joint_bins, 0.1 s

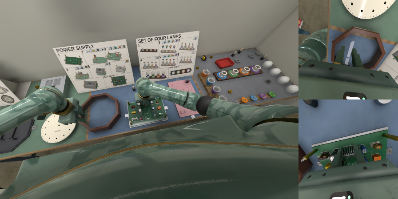R joints 35 14 -63 92 68 -113 99, 383 -44 28, 7 1 -100, -1 -100 -1, 35. L joints 39 66 -63 122 90 -98 -6, 328 305 111, -1 1 -100, 100 1 -1, 23. Torso joints 423. Base. Camera 101 -13 628, 44 -9 -89, -21 -98 0

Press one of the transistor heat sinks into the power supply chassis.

128 129 129 131 131 124 131 82 128 128 128 128 128 128 128 53 128 128 128 128
